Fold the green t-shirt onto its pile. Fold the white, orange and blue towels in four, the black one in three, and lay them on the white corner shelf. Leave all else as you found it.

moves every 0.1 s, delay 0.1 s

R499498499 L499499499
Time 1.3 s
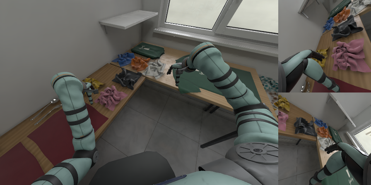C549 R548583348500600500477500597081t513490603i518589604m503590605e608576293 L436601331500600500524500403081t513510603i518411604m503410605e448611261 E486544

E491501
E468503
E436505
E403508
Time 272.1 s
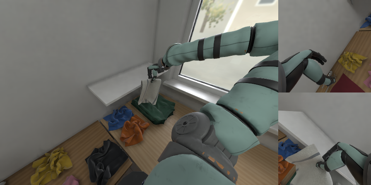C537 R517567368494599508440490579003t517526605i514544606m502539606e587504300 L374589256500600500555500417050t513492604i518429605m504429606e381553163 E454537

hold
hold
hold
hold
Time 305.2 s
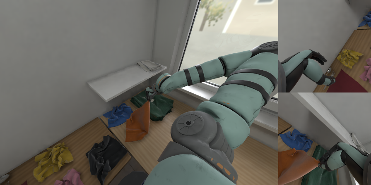C538 R516598358499600503454497589000t512529605i516543605m503537602e590520315 L375589254500600499555499417050t513492604i518429605m504429606e382552161 E454537

B473516500
B487508500
B498501497
B500499491
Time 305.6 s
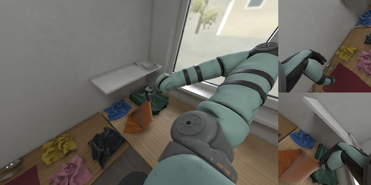C537 R514596362498600505454495589000t512529605i516543605m503537602e588521322 L374588258500600501555501417050t513492604i518429605m504429606e379554168 E454537

B499500484
B498500478
B497500472
B496500466
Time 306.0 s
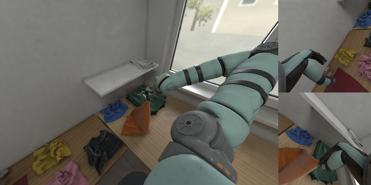C538 R516598359499600503454497589000t512529605i516543605m503537602e589520315 L375589255500600499555499417050t513492604i518429605m504429606e382553159 E454537

B495500459
B495501453
B495501448
B494500443
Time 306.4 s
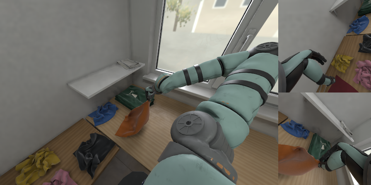C537 R515597360498600503454496589000t511529605i516543605m503537602e587521319 L374589256500600500555500417050t513492604i518429605m504429606e382553161 E454537

B494500439
B493501434
B492501430
B492501427
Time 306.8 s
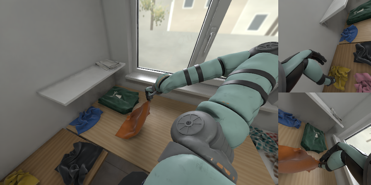C538 R515598360499600503454496589000t511529605i516543605m503537602e587520319 L375589256500600500555500417050t513492604i518429605m504429606e383553159 E454537

B492501424
B491501421
B491501420
B492501419
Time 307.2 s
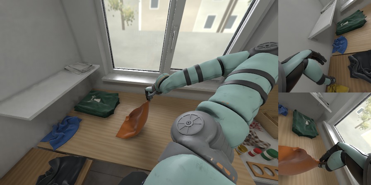C537 R515598360499600503454496589000t510530605i516542605m503537602e587521320 L374589256500600500555500417050t513492604i518429605m504429606e383553159 E454537

Rt504520493 B491501418
B491501417
B491501418
B491501420
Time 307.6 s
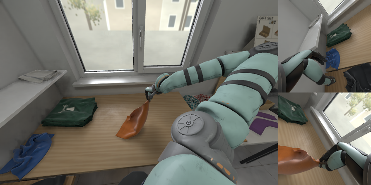C537 R515598360498600503454496589000t510530605i516543605m503537602e586520320 L374589256500600500555500417050t513492604i518429605m504429606e383553159 E454537

B492501421
B492501423
B492501425
B492501428
